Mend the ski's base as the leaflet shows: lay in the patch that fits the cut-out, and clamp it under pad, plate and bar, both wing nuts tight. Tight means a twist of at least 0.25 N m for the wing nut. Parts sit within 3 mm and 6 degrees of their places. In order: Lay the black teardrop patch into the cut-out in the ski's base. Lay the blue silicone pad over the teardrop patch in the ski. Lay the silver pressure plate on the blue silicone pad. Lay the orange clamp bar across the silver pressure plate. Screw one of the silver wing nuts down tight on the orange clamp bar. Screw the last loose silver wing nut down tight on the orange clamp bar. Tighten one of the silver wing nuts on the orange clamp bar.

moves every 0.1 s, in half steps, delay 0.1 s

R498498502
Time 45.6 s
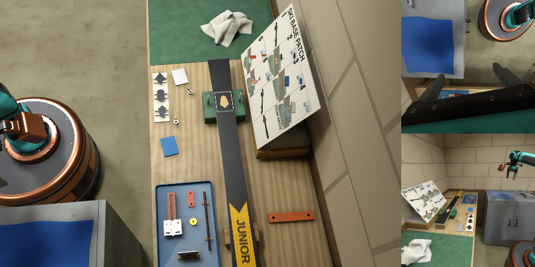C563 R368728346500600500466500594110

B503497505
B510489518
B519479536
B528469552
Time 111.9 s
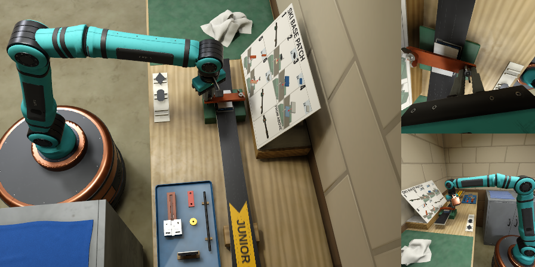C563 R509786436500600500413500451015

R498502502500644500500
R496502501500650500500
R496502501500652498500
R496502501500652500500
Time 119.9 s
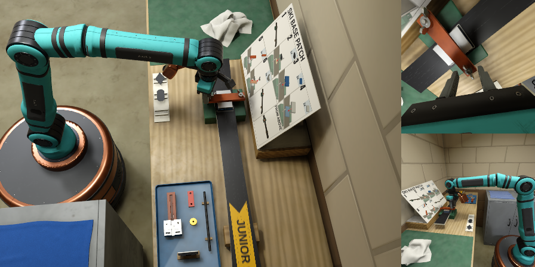C563 R509784436500600500466500406044

hold
R498504502
R496510501
R496512501
R496508499
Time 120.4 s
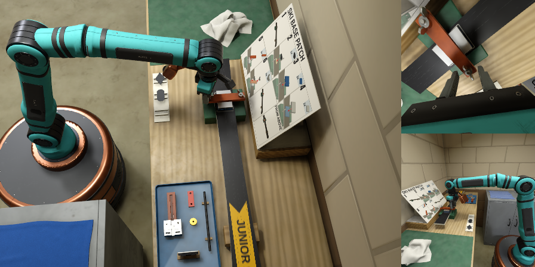C563 R508786436500600500466500406044

hold
hold
R498498500500500500464
hold
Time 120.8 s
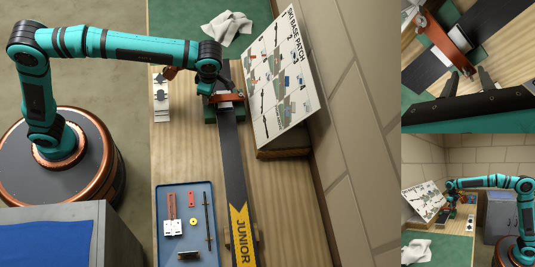C563 R508787436500600500466500406030

hold
hold
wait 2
R498498502500544500500
R498498502500588500500
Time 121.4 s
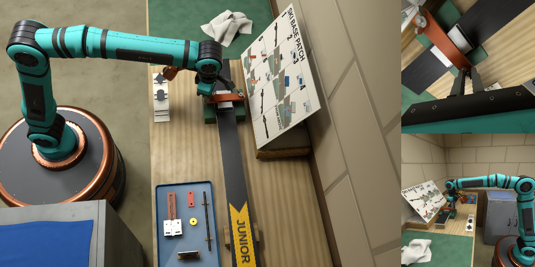C563 R508787436500600500465500406016

R498498502500624500500
R498498502500634500500
R498498502500634500500
R498498500500632500500
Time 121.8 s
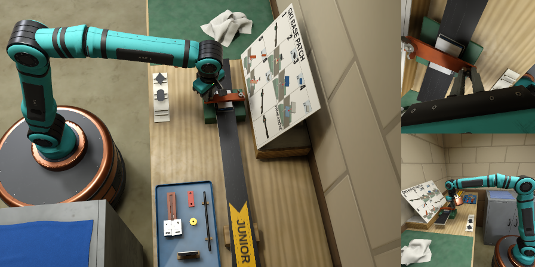C563 R509787436500600500417500444016

R496498499500628500500
R496498499500622500500
R496498499500614500500
R496498499500604500500
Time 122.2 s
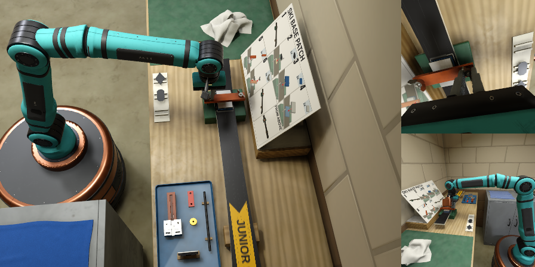C563 R509787436500600500401499510016

R496498501500594500500
R496498501498582500500
R496498501498558500500
R496498501500534500500
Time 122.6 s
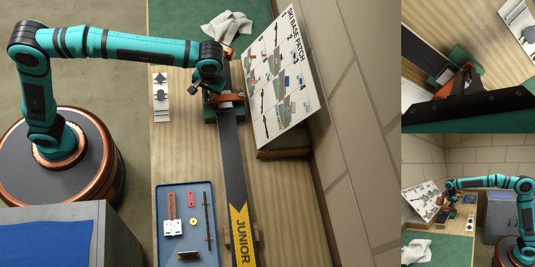C563 R509787436500600500418500557016

hold
hold
hold
hold
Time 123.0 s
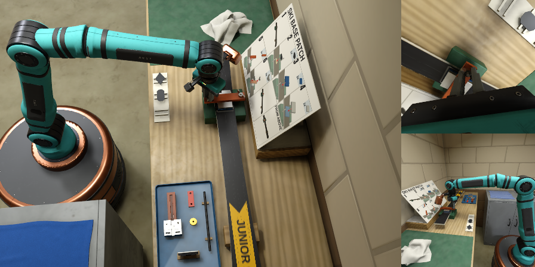C563 R509787436500600500423500564016

R498496500500500500500
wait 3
R498496502500500500520
hold
hold
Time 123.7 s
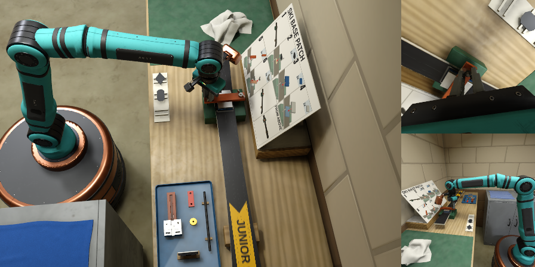C563 R509787436500600500423500564035

hold
R496488499500502500500
R498466500500506500500
R502438500500516500500
R512410503500536500500
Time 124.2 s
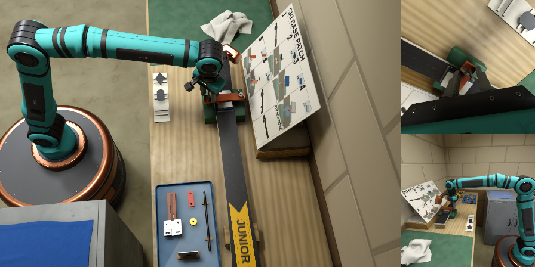C563 R509784436500600500424500565036

R524400503500558500500
R534412503500578500500
R540434505500590500500
R544458505500598500500
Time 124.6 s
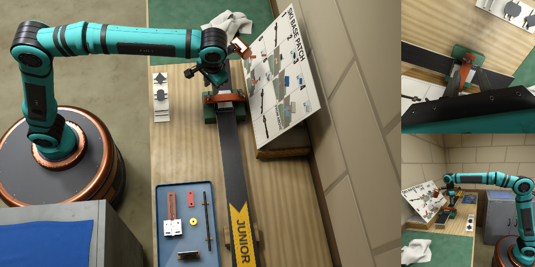C563 R513770436500600500447500585036

R544476505500600500500
R544488504500600500500
R544496504500600500500
R546500504498600500500
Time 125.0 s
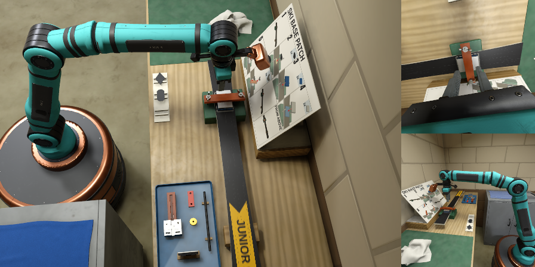C563 R520767437500600501499499600036

R546504504498600500500
R546504504498600500500
R544508505500600500500
R544512505500602500500
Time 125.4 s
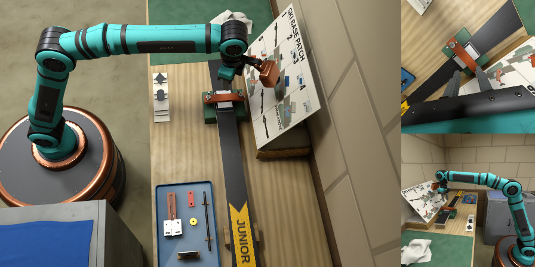C563 R528768438500600500551500586036

R544522505500600500500
R544534504500596500500
R538546504500584500500
R528554502500562500500
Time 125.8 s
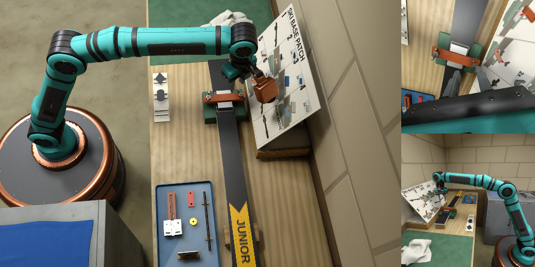C563 R535772438500600500588500547036

R516554501498540500500
R506540501
R500526502
R498512502500502500500
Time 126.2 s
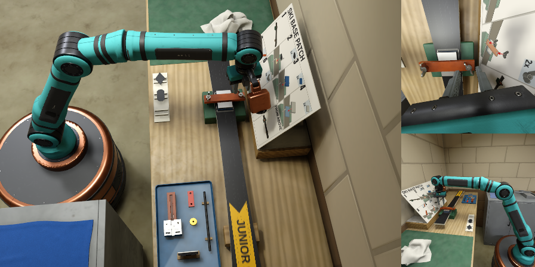C563 R538780439500600500597500526036

hold
hold
hold
hold
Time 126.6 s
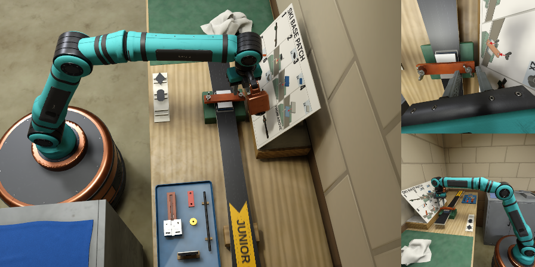C563 R538781439500600500597500525036

hold
hold
hold
R497496497
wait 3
R498498502
hold
hold
R498510500
R498524498
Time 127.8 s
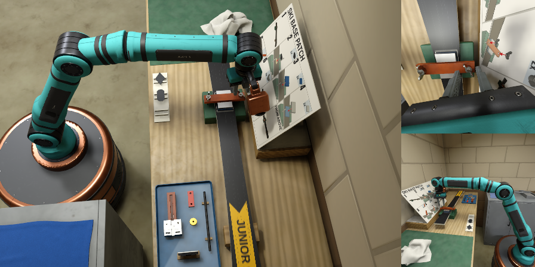C563 R538781439500600500597500525036

R498530498
R498528500
R498516500
hold
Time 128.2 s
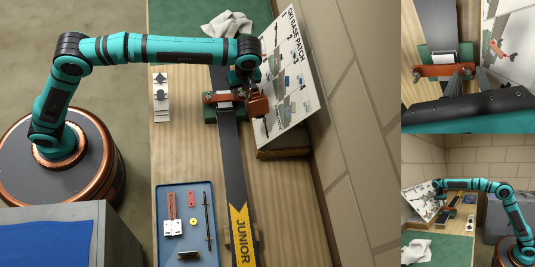C563 R539786438500600500597500525036

hold
R498498500500500500472
hold
hold
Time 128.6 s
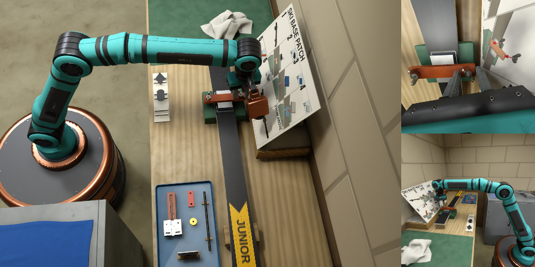C563 R539787438500600500597500525019

hold
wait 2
R498496502500534500500
R498496502500570500500
R498496502500598498500
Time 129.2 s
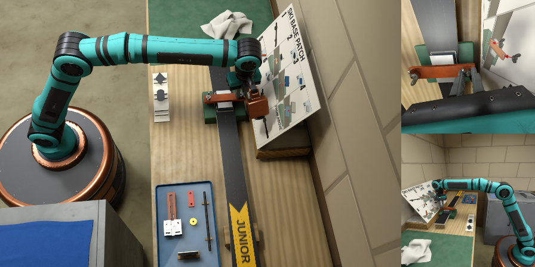C563 R539787438500600500598500519016

R498496502500604500500
R498496502500602500500
R498496502500596500500
R498496500500586500500
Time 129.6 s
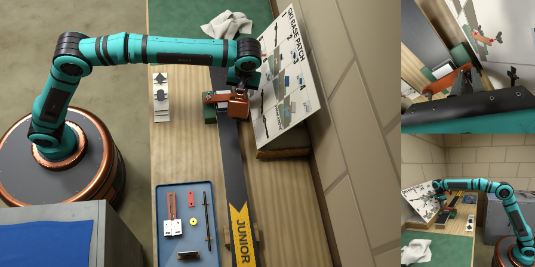C563 R539787438500600500593500465016

R498496500500574500500
R498496500500552500500
hold
hold
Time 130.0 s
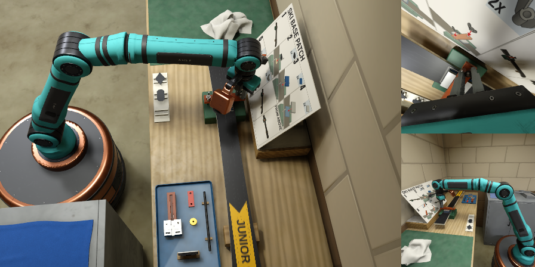C563 R539787438500600500574500433016

hold
hold
hold
R498496502500502500520
hold
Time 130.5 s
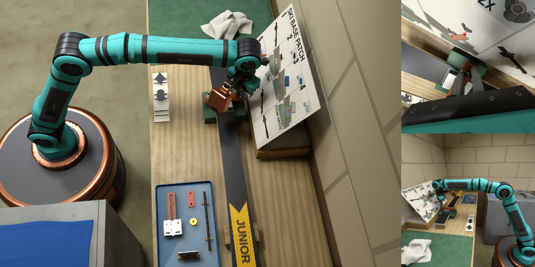C563 R539787438500600500572500431016

hold
hold
R494484499498498500500
R490460500498494502500
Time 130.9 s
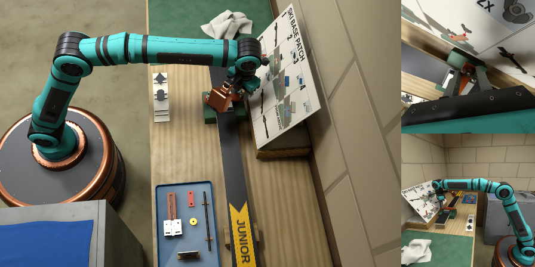C563 R539787438500600500572500431036

R476434499490478506500
R456412496481456512500
R438410495471434518534
R424418492463418521500
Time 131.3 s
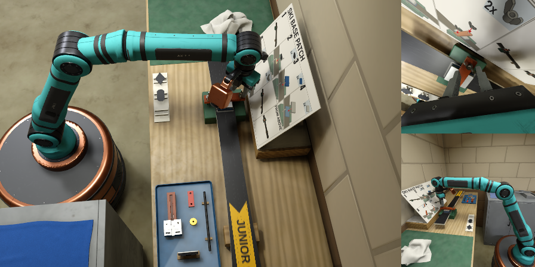C563 R535778438496600494581499441036

R420432491457412517500
R420446491454408514500
R422452491451408508500
R424458492451408501500
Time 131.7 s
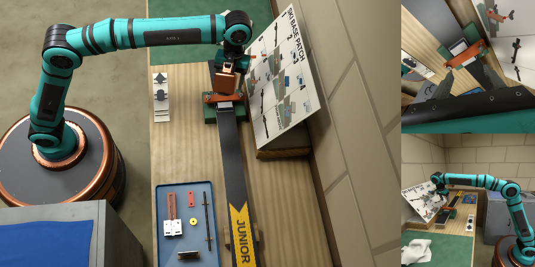C563 R523767436496595470599499485070

R426460494452408494500
R423460496454408488500
R422462499458412485500
R424466502463422482500
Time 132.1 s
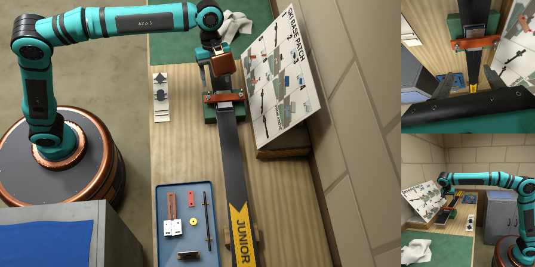C563 R512761435519584450594500535070

R430472503473438484500
R440482503483458486500
R454488502492476492500
hold
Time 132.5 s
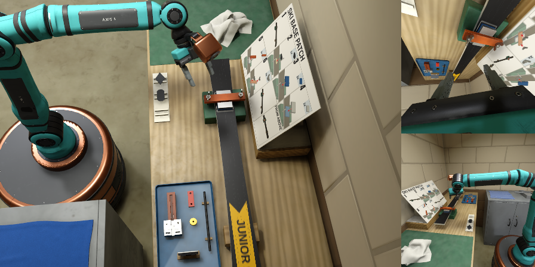C563 R501757436543574448577500564070

R485496501498496498500
hold
R496498501
hold
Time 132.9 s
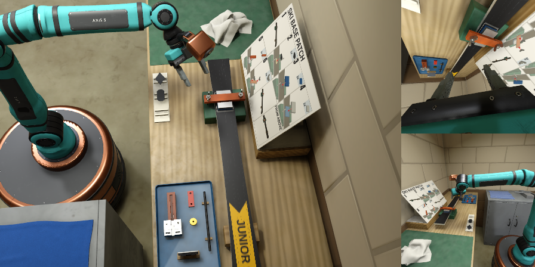C563 R499757436545573448575500566070

hold
hold
hold
hold
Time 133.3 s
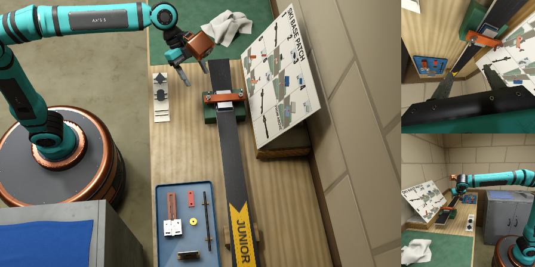C563 R499757436545573448576500566070

hold
hold
hold
hold
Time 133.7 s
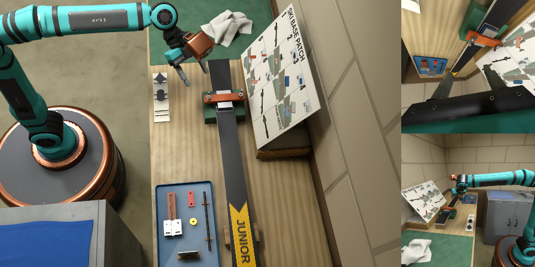C563 R499757436545573448576500566070

done
